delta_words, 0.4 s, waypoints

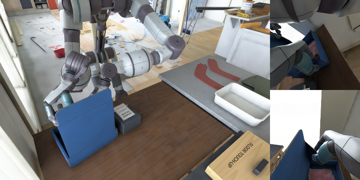R -269 506 429, 24 84 -48, -87 -3 -49, 0, tips 20 45 151, 25 71 154, 9 56 78. L -187 675 643, 18 97 -16, 68 0 73, 0, tips 22 -41 153, 25 -65 154, 9 -56 79. Base. Camera 736, 2 61 79, 100 -3 0

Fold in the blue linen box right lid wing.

R left 18 up 1 near 10 tipaway 0t500500500i501496498m500500500 L down 4 near 1 tipaway 0t504488497i502509497m500500500 B500500500
